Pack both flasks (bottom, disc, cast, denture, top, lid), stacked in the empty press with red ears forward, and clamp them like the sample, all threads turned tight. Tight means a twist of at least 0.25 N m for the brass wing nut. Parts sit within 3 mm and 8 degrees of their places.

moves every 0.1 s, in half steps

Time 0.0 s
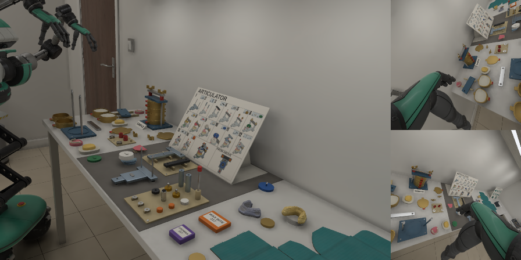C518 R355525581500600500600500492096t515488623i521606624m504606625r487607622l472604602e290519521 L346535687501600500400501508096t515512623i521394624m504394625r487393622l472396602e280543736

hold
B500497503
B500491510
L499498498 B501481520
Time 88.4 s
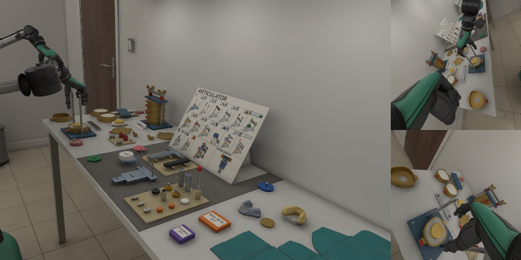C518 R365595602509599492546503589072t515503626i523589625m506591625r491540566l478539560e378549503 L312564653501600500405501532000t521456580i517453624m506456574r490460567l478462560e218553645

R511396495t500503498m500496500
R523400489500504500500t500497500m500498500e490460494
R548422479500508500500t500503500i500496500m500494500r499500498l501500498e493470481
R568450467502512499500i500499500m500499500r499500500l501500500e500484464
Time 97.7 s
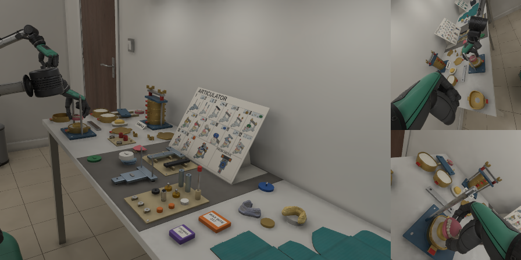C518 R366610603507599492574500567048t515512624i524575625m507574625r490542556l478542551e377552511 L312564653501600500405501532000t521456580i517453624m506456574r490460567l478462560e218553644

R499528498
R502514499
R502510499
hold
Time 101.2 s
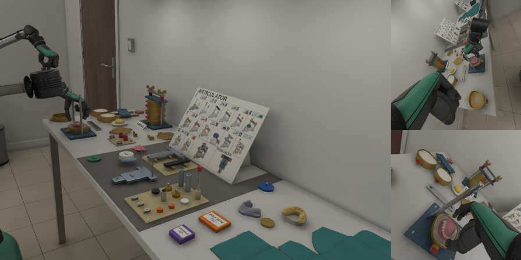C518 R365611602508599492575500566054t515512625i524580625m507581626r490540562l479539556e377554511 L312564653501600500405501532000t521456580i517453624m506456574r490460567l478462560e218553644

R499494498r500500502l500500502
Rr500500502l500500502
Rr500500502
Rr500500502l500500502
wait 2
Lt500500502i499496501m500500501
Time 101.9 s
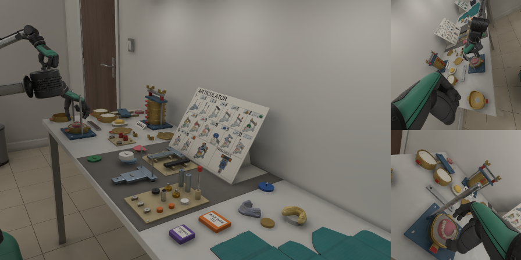C518 R365611602508599491575500566055t515512625i524581625m507581626r490540565l478539559e377553511 L312564653501600500405501532000t521456580i517453624m506456574r490460567l478462560e218553644

Lt499501516i498482504m500499511
Lt497518538i500464505m499487534
Lt495546541i504453502m499457547
Lt496551526i504460497m499443537l501499500
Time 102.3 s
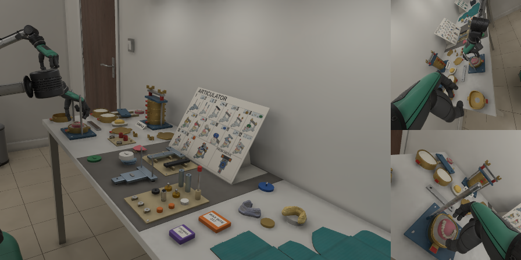C518 R365611602508599491575500566055t515512625i524581625m507581626r490540566l478539559e377553511 L312564653501600500405501532046t517484624i519413629m505432618r490460567l478462560e218553644

Lt497538506i504479497m501458516
Lt499518498i504487497m502476502
Lm501489499
Lm501493500
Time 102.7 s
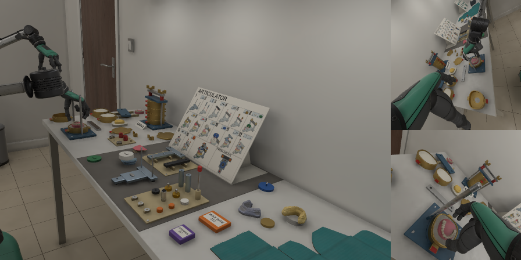C518 R365611602508599491575500566055t515512625i524581625m507581626r490540566l478539559e377553511 L312564653501600500405501532096t515512623i523396625m506395625r490460567l479461560e218553644

Lm500497500
R500488500 L509506500500498500500
R500468500e498482496 L523516502501496502500m500501500
R500444500e496468495 L545532505503492501500
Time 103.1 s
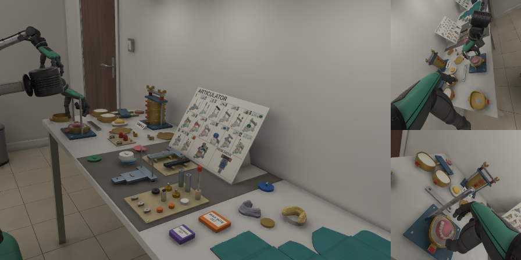C518 R365606602508599491575500566055t515512625i524581625m507581626r490540566l478539559e377552511 L315566654500600500405500530096t515512623i523396625m506394625r490460567l479461560e219553645

R500422500e495466494 L569546509504488498500
R501404497500498500500e492462493 L582556509504488498500
R503396492500496500500e493460486 L587558509504486500500
R509398478501492502500e496460469 L585560510504486500500
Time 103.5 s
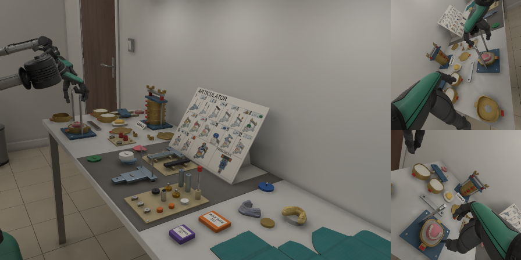C518 R366586601508599492574500567055t515512625i524581625m507581626r490540566l478539559e375544509 L333578656500600502402499521096t515512623i523396625m506395625r490460567l479461560e229552647

R520406459501486502500 L587562509504486498500
R531418440501478502500 L587558509505486497500
R539442421500470504500 L587560509505486497500
R545464409501466506500 L587558509505486497500
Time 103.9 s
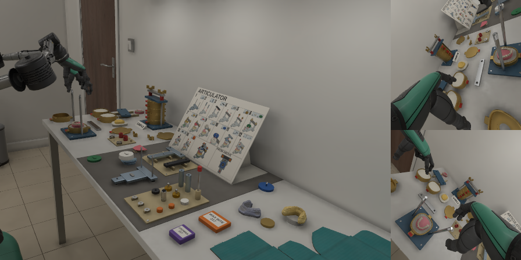C518 R373571588507600494561501579055t515512625i524581625m507581626r490540566l478539559e377541494 L351591659500600505401500511096t515512623i523396625m506395625r490460567l479461560e243553648

R549480405503464505500 L587560509506486499500
R549488405502464504500e496534386 L588560511506484499500e579508488
R549490405500464504500e487532395 L588560511504484498500e582506482
R547490406500464504500e483532406 L585556510504486498500
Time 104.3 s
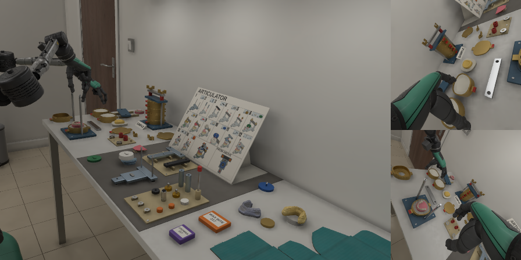C518 R383568568504600497538502593055t515512625i524581625m507581626r490540566l478539559e377548470 L369603661499600507400499500096t515512623i523396625m506395625r490460567l479461560e260555646

R547492406501464506500e479530417 L585556510505486497500
R549492405501464506500 L573550509505488497500
R549490405501464506500 L552534506504492498500
R543490414500466504500 L531520505504494498500
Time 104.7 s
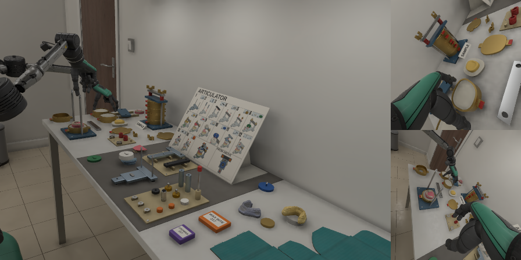C518 R392567550500600498516502599055t515512625i524581625m507581626r490540566l478539559e372555454 L382612662499600509400499493096t515512623i523396625m506395625r490460567l479461560e276559640

R534492432501472502500 L519510502
R526496449499480503500 L512508501
R519496462499486503500 L508504503500498500500
R511498477498490501500 L505502502
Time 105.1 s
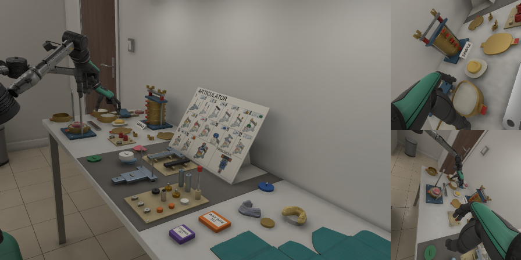C518 R398566538498600499498501600055t515512625i524581625m507581626r490540566l478539559e370557449 L385614663499600510400500491096t515512623i523396625m506395625r490460567l479461560e280560638

hold
R499498498500500500500 L500500500
hold
R500498500
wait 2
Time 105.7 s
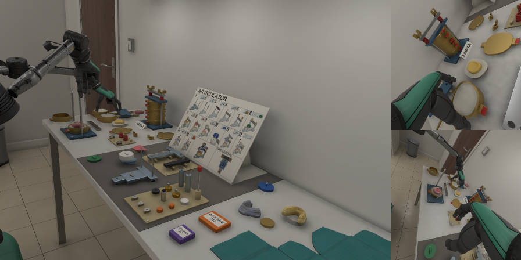C518 R399566537498600499498501600055t515512625i524581625m507581626r490540566l478539559e370557449 L386614663499600510400500491096t515512623i523396625m506395625r490460567l479461560e280561638

L500508496499502498500
L500518491499504498500
L501524493
L501524497
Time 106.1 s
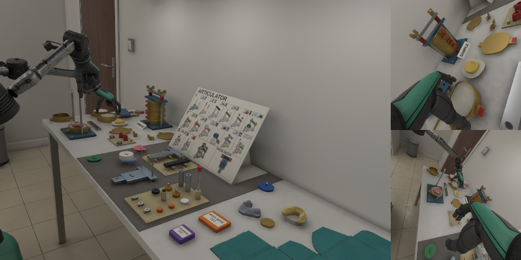C518 R399566537498600499498501600055t515512625i524581625m507581626r490540566l478539559e370557449 L386617662500600509400501493096t515512623i523396625m506395625r490460567l479461560e280562638

L500520500
L500514500
L499510498
L499508498
